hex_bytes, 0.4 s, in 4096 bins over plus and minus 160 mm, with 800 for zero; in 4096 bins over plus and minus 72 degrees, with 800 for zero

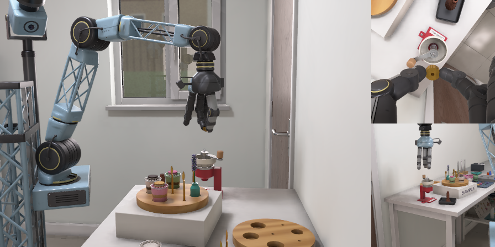R 66 172 1225, 1 100 1, -36 -1 93, 20, tips 0 -24 175, 30 104 173, 0 20 177, -30 99 175. Camera 417, 0 14 99, 100 1 0

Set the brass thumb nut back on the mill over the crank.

84B80CA5B7F68015A7F6B800800800800800800800800800800800800
